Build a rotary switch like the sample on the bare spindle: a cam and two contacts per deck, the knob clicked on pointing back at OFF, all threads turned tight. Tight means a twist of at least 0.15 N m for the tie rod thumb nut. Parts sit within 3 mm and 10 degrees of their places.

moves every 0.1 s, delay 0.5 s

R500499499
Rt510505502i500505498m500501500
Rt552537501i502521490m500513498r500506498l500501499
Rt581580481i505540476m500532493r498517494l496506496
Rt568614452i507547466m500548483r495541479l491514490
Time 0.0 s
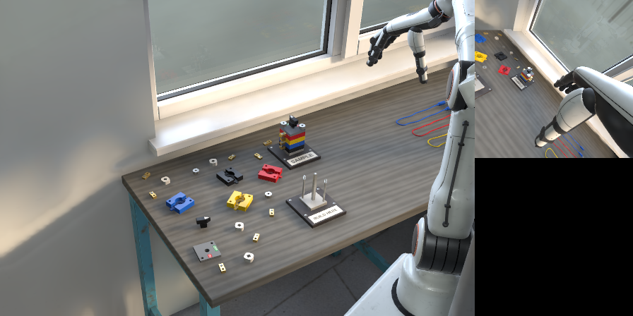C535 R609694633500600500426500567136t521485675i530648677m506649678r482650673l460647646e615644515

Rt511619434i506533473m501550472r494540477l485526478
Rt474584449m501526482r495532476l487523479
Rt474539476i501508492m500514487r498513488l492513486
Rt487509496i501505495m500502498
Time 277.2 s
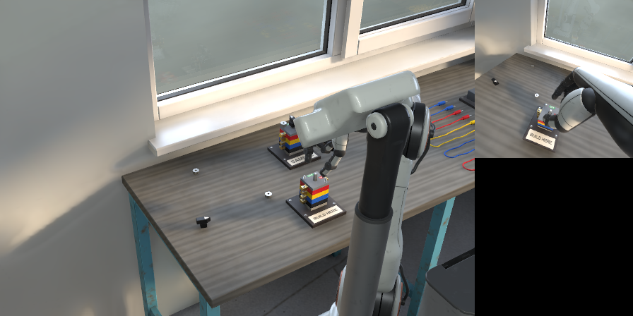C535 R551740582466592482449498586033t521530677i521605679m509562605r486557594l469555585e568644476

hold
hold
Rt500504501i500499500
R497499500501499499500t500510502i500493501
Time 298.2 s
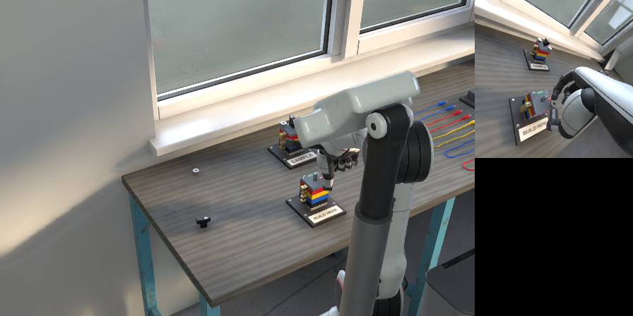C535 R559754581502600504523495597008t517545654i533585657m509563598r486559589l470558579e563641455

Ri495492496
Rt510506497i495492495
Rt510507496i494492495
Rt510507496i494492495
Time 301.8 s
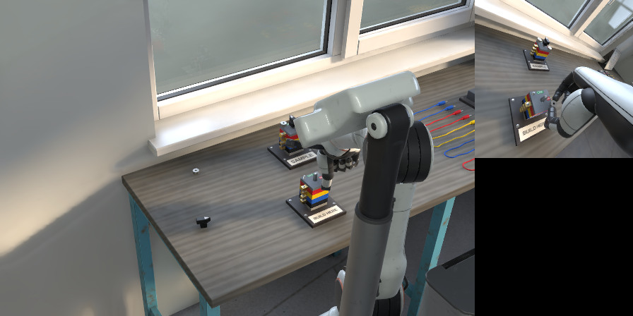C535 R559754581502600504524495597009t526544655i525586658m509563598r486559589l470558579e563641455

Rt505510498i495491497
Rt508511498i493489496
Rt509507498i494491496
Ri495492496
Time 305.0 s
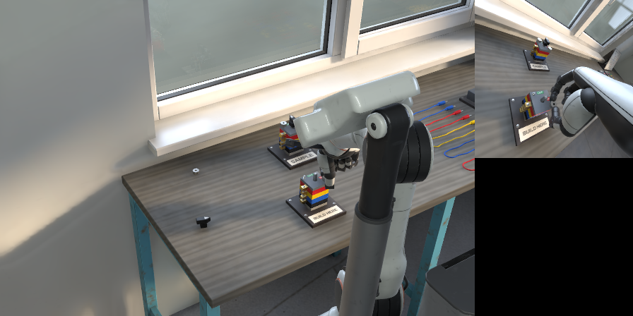C535 R559754581502600504524495597000t517550655i532580658m509563598r486559589l470558579e563641455

Rt502496500i500504500
Rt499497499i501503499
Rt492499499i506501499
Rt487503500i512497500
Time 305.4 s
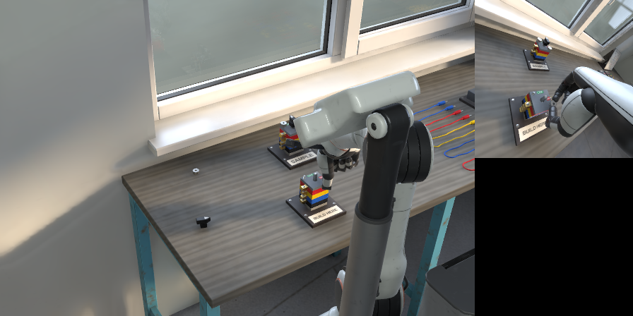C535 R559754581502600504524495597004t525548654i525582657m509563598r486559589l470558579e563641455

Rt486506500i513494500
Rt492507500i507493499
Rt500508499i500492498
Rt506510498i494490497
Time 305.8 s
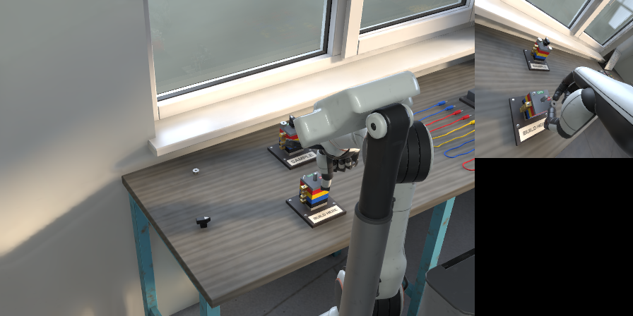C535 R559754581502600504524495597010t525544654i526586657m509563598r486559589l470558579e563641455

Rt508511497i493489496
Rt508507498i494492496
Rt509506498
Rt510506497i495493495
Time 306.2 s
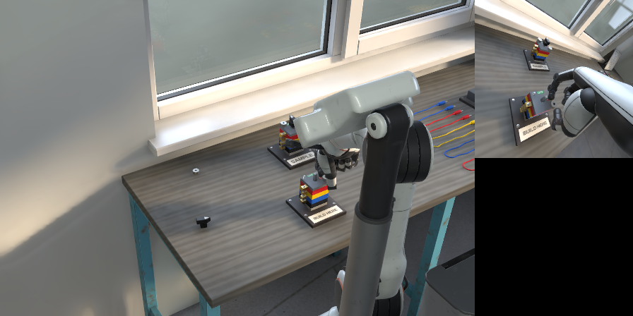C535 R559754581502600504523495597000t510550654i540580657m509563598r486559589l470558579e563641455

Rt511506496i495493495
Rt511507496i494493495
Rt511508496i494492495
Rt511509496i495491495
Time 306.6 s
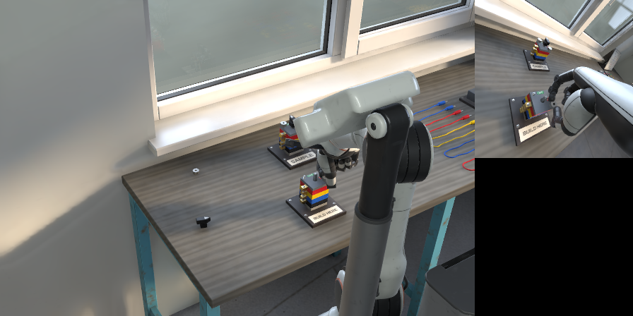C535 R559754581503600504524495597000t512553654i536578657m509563598r486559589l470558579e563641455

Rt510510495
Ri500490495
Rt503498499i499501499
Rt501495500i499504499
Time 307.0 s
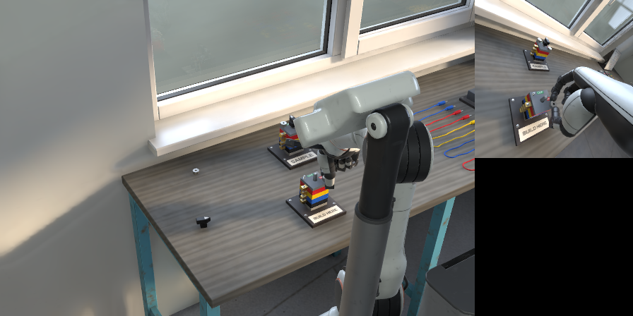C535 R559754581502600504524495597001t517550655i531581658m509563598r486559589l470558579e563641455

Ri500504499
Rt495498500i504502499
Rt489501500i510498500
Rt486505500i513495500
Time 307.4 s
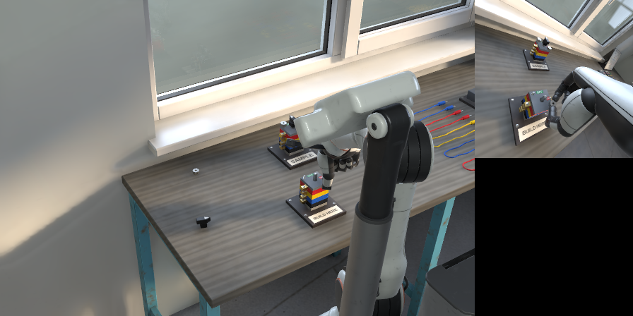C535 R559754581502600504524495597003t525548654i526583658m509563598r486559589l470558579e563641455

Rt489507500i510494500
Rt496508499i503493499
Rt504510498i496491497
Rt508511497i493489496
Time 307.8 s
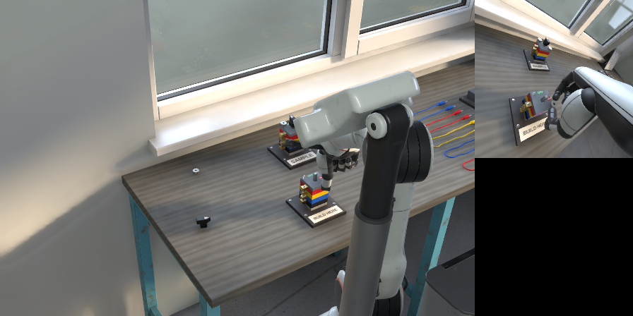C535 R559754581502600504524495597010t522544654i528587657m509563598r486559589l470558579e563641455

Rt509507498
Rt509506498i495492496
Rt510506497
Rt510506497i494493495
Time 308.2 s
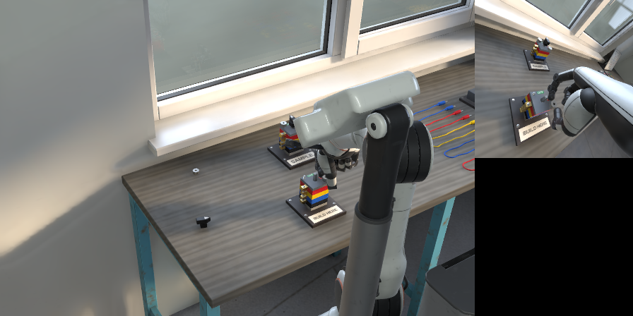C535 R559754581502600504524495597000t510552654i539579656m509563598r486559589l470558579e563641455

Rt510507496
Rt510508496i494492495
Rt510509495i495491494
Rt510509495i496491495
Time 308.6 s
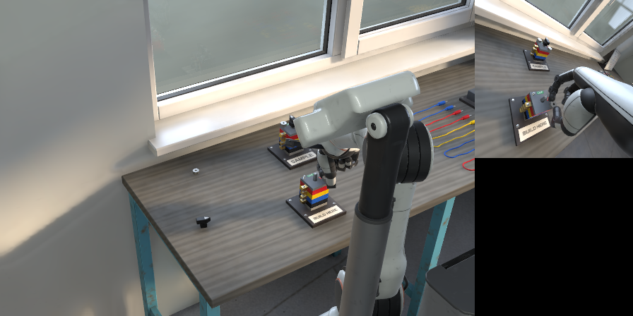C535 R559754581503600504524495597000t513553655i536578657m509563598r486559589l470558579e563641455

hold
Rt503499500i499500500
Rt502496500i500503500
Rt502496499i500505499
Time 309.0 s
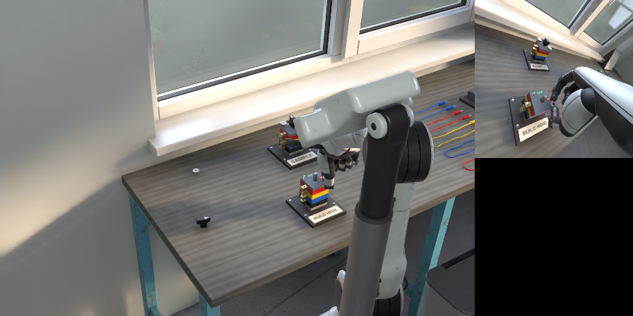C535 R559754581502600504524495597002t519549655i530581658m509563598r486559589l470558579e563641455

Rt498497500i502503499
Rt491500500i508500500
Rt486504500i512496500
Rt487507500i512494500
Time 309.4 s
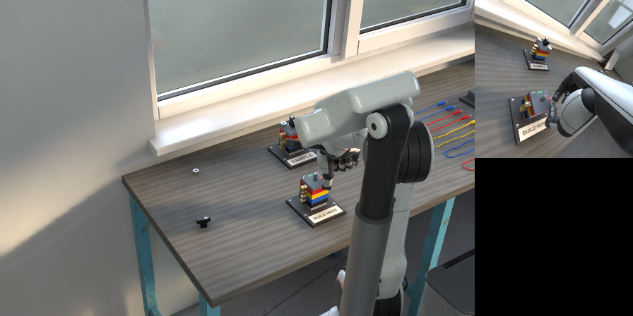C535 R559754581502600504524495597005t525547655i525583658m509563598r486559589l470558579e563641455

Rt493507499i505494499
Rt501508499i498492498
Rt507510497i494489496
Rt508510498i494490496
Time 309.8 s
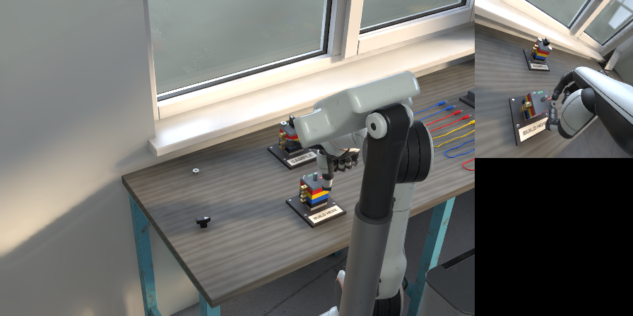C535 R559754581502600504524495597009t520544654i531586657m509563598r486559589l470558579e563641455

Rt508507498i495492496
Rt509506498
Rt510506497i494493495
Rt511506496
